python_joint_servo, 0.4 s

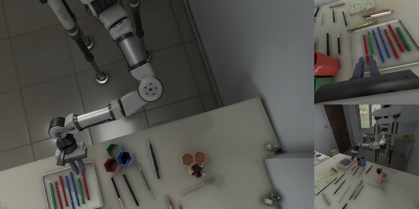R joints -9 74 98 107 154 87 -90, 718 -373 44, 71 -14 -69, -19 -98 0, 16. Torso joints 599. Camera 832 -70 1258, -17 8 -98, 45 89 -1
arm.servo_j([-0.151, 1.288, 1.704, 1.861, 2.687, 1.522, -1.577])
arm.gripper.move(0.016)
torso.move(0.599)

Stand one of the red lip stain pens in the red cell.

arm.servo_j([-0.134, 1.316, 1.778, 1.815, 2.682, 1.454, -1.636])
